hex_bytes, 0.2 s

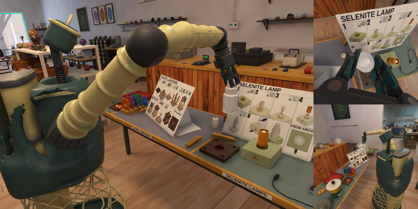R 348 280 1004, 36 93 8, 20 1 -98, 39. Base. Camera 593, -2 35 94, 100 7 0

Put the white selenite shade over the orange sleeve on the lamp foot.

819A767D07D081789CFFF800800800
